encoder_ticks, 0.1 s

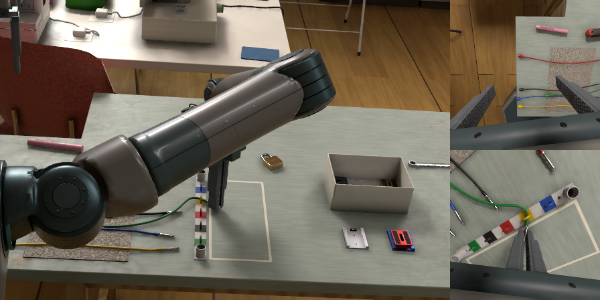R joints -51 116 22 97 108 -63 -25, 507 -553 740, -10 2 -99, 66 -75 -8, 5. L joints 109 2 -91 65 108 -98 64, 653 -65 1007, 0 0 -100, 0 -100 0, 128. Torso joints 553. Camera -817 -268 1725, 83 -18 -53, -17 -98 7
1471,3370,2304,3148,3277,1330,1768,5,3293,2071,1017,2784,3272,931,2776,128,553

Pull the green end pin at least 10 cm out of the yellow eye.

1437,3416,2302,3084,3362,1276,1859,0,3293,2070,1017,2783,3272,931,2776,128,553
